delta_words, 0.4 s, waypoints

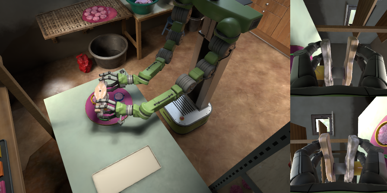R -256 876 758, -99 0 -14, 0 100 0, 77, tips 19 -45 147, 18 49 147, -18 48 148, -18 -45 148. L -249 877 565, -100 0 4, 0 -100 1, 77, tips 18 46 147, 18 -47 147, -18 -46 147, -18 46 147. Base. Camera 1071, 0 80 60, 100 0 0

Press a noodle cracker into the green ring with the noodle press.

R right 10 down 47 near 12 tipaway 0 close 14t500511499i499490500m499478498r499508499 L right 12 down 47 near 19 tipaway 0 close 15t500488499i498511500m498523497r498489500 B500500500
